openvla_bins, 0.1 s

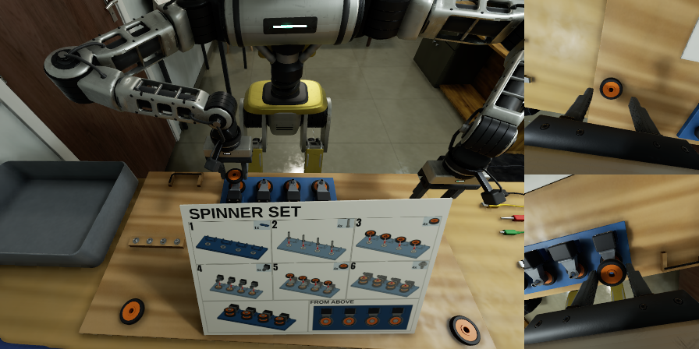R -76 -1 651, 4 62 78, -100 -1 6, 49. L 422 62 597, 4 63 78, -100 -1 6, 64. Base. Camera 593, -4 -62 -78

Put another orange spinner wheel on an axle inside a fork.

128 128 128 128 128 128 92 128 130 130 129 128 128 148 128 128 128
